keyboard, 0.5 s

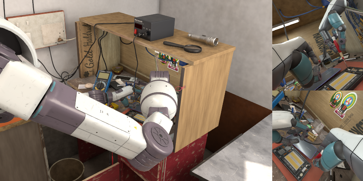R 114 736 1210, -6 100 6, 27 -5 96, 0, tips 22 43 153, 24 69 154, 9 56 79. L 44 764 1284, 73 65 21, -57 75 -34, 0, tips 24 -45 133, 27 -72 136, 9 -54 92. Base. Camera 1592, 1 47 88, 100 -3 0

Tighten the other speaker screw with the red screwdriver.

R> a3 f1 s2 e42
